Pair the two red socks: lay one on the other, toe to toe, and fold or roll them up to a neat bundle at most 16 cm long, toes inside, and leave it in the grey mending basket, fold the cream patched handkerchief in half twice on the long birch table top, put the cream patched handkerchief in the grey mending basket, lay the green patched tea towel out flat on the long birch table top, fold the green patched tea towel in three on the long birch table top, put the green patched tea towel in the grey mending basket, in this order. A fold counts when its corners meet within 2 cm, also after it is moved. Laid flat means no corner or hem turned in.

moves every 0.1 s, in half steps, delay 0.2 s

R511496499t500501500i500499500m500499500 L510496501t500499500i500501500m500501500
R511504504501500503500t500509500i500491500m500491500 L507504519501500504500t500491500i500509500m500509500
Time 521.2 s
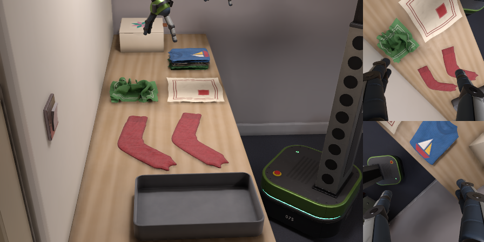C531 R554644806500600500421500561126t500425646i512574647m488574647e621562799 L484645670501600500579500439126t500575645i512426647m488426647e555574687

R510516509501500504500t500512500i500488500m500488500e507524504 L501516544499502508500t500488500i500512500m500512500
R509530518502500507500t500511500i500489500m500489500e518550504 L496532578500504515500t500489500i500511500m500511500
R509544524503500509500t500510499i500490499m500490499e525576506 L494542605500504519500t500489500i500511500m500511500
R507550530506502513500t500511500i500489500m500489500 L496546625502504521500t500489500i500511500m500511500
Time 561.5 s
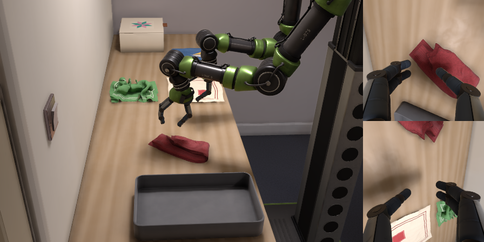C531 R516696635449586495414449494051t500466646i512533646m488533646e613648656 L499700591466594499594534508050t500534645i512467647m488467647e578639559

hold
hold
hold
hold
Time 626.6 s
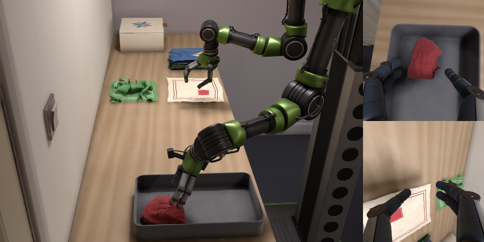C531 R519695663448585498415448492050t500466646i512533646m488533646e618648654 L502701492456589487493511599088t500553646i512448646m488448647e598646532

L515456533512500505500
L508478518506500503500
hold
hold
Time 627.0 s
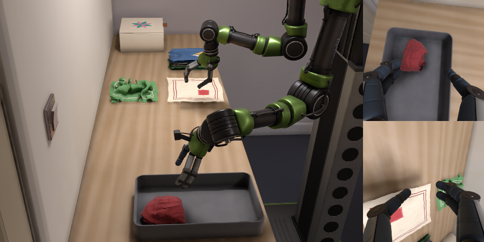C531 R519695663448585498415448492050t500466646i512533646m488533646e618648654 L505691500454588495492501600088t500553646i512448646m488448647e602647535

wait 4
L502498499
hold
hold
hold
R502498499t500496500i500504500m500504500 L504500511497506499500t500496500i500505500m500503500
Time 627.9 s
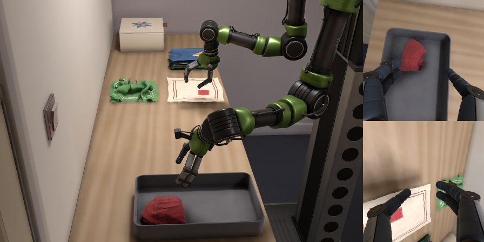C531 R519695663448585498415448492050t500466646i512533646m488533646e618648654 L505690500453588496493500600088t500553646i512448646m488448647e603647535

R505498497 L508500525495510499500t500488500i500513500m500511500
R508498493 L515500549490520499500t500488500m500511500
R510498489 L522500568486528499500t500489500i500506500m500511500
R511496487 L527498584483536499500t500495500i500505500m500505500
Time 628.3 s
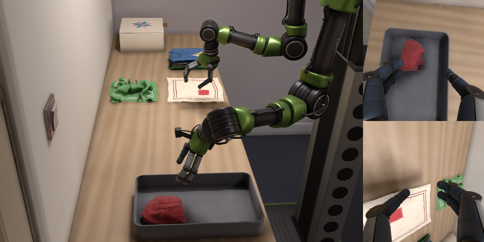C531 R519695663448585498415448492056t500463646i512536646m488536646e618648654 L506690502453588496496502600074t500546646i512456646m488454647e603647535

R514494485 L529498592480540498500t500497500m500505500
R513494483 L528498595480542498500t500494499i500506500m500504499
R513496483 L530500594480542498500t500499500i500502500m500502500
R511496484498500501500 L530500594480542498500
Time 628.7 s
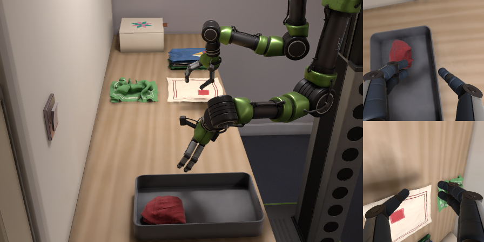C531 R521694660448585498415448492058t500462646i512537646m488537646e620648654 L510690516454588497517513598060t500539646i512462646m488462647e608648540

R511496484 L528502595480542498500
R511496484 L528500595480542498500
R513496483 L528500595482540497500
R513498483 L530502594482540497500
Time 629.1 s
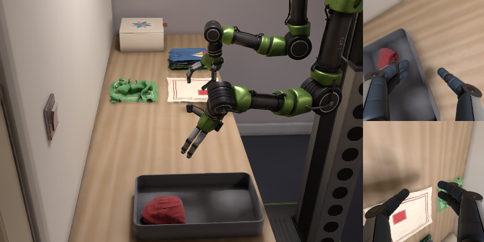C531 R523693657448585497415448492058t500462646i512537646m488537646e622648654 L514691533454589497540524588057t500538646i512464646m488463647e614649544

R513502483 L527506593483540499500
R513504483499502498500 L529510592481542500500
R513508483 L530512594480542498500
R513508483498500497500 L530514594480542498500
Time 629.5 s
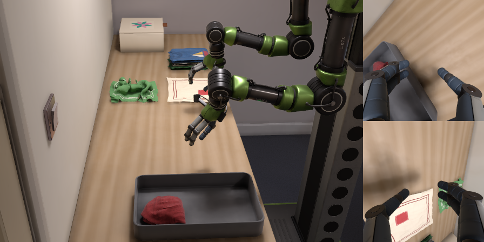C531 R525694654448585497415448492058t500462646i512537646m488537646e624647655 L519691549454589498560532573057t500538646i512463646m488463647e619649545

R511510484498500497500 L528514595480542498500
R511510484500500496500 L528516595480542498500
R513512483500500496500 L528516595480540498500
R513512483 L528516595482540497500
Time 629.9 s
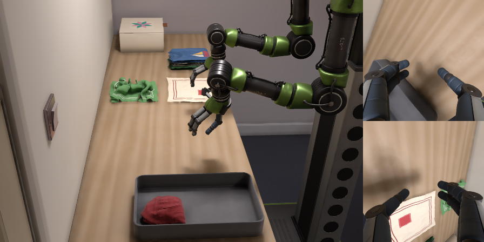C531 R526695651449586497414449493058t500462646i512537646m488537646e625647655 L524694565455589498576540552057t500538646i512463646m488463647e620648544

R513510483498500497500 L529514592482540497500
R511510484 L528514590482540497500
R512508486498500497500 L527514584483538499500
R511508487 L522510568486530499500
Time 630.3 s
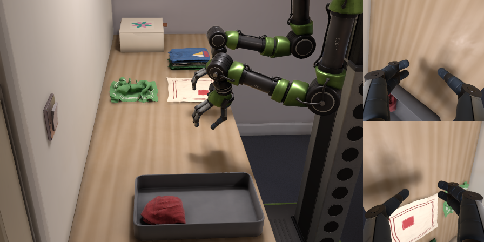C531 R528697649451587497413451493058t500462646i512537646m488537646e626647656 L528697581456590498586543527057t500538646i512463646m488463647e618649544

R508504490 L517508548490522499500
L511502526
hold
L504500502500502500500
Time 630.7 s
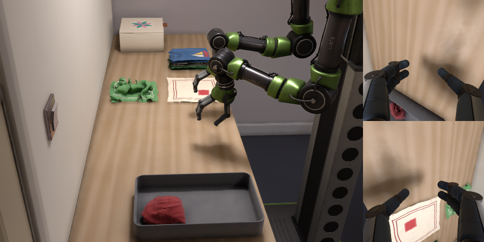C531 R530699647453588496412452494058t500462646i512537646m488537646e626647657 L532699592456590498589544509057t500538646i512463646m488463647e614649546

hold
hold
hold
B500498500
B499491500
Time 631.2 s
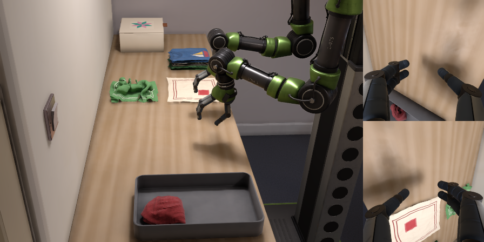C531 R530699647453588496412452494058t500462646i512537646m488537646e626647657 L532699593456590498590544507057t500538646i512463646m488463647e613648546

B498481500
B497471501
B496462501
B494454501
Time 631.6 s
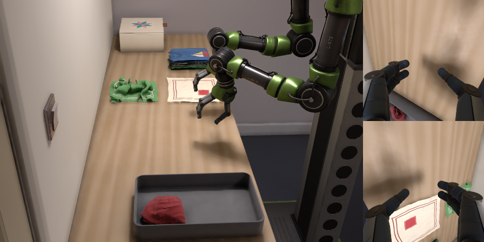C531 R530698650453588497412452493058t500462646i512537646m488537646e627647660 L532699597456590499590544507057t500538646i512463646m488463647e613648550

B494446500
B493441501
B493437501
B493435501
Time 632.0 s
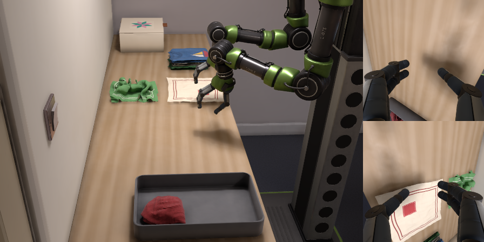C531 R531698672452588496412452494058t500462646i512537646m488537646e627647679 L533699618456590498590544507057t500538646i512463646m488463647e614648569

B493433501
B493434501
B493436501
B493439501
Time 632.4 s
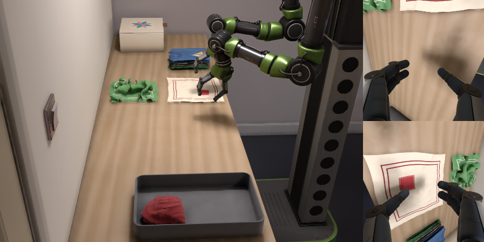C531 R532699699453588496412452493058t500462646i512537646m488537646e628647706 L534699645456590498590544508057t500538646i512463646m488463647e615648596

B493444501
B494451501
L502498496 B496459500
R501498495502500499500 B497467500
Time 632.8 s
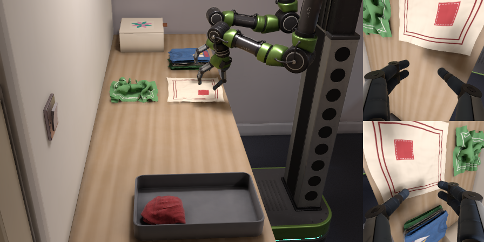C531 R532699724453588495412452493058t500462646i512537646m488537646e629647732 L535699671456590497589544508057t500538646i512463646m488463647e617648622

B497476500
B498486501
hold
hold
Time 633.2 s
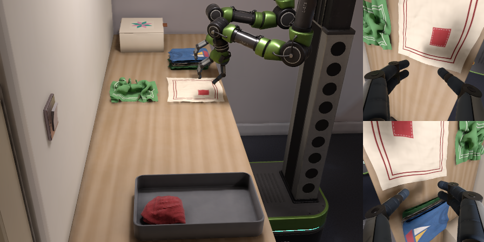C531 R533699737453588496412453493058t500462646i512537646m488537646e629647747 L535699683456590497590544508057t500538646i512463646m488463647e617648636

hold
hold
hold
hold
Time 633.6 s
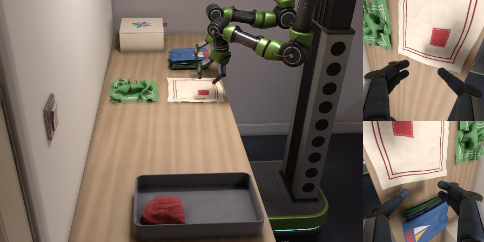C531 R533698736453588496412453492058t500462646i512537646m488537646e629647748 L536699683456590498589544508057t500538646i512463646m488463647e617648638

hold
hold
hold
R502512496 L502514496
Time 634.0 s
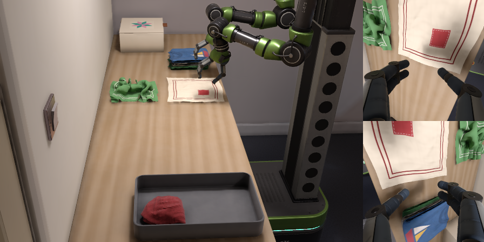C531 R533699737453588496412453493058t500462646i512537646m488537646e629647748 L536699683456590497589544508057t500538646i512463646m488463647e617648638

R502532496501500497500 L502532496
R504562495501502495500 L503560494499502498500
R503582494500502493500 L504582491498502497500
R503590494500502493500 L504588491
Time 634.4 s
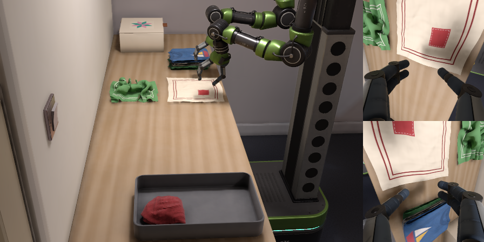C531 R533702737454589496412454493058t500462646i512537646m488537646e629647748 L536702683456590498590544508057t500538646i512463646m488463647e617648638

R501580495 L504580491499502498500
R501558495501500497500 L503558494
R502534496 L504536495
R503516498
